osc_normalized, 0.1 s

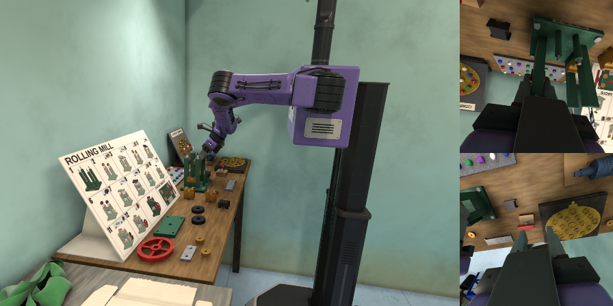R 439 -290 151, 1 1 -100, -1 -100 -1, 41. L 509 -122 112, 59 0 -81, 1 100 0, 26. Base. Camera 214 1000 452, 13 -96 -25, -99 -15 4

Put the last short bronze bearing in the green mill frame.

[0.000, 0.000, 0.000, 0.000, 0.000, 0.000, 0.13, -0.001, 0.000, -0.033, 0.005, -0.026, 0.000, 0.49, 0.000, 0.000, 0.000]
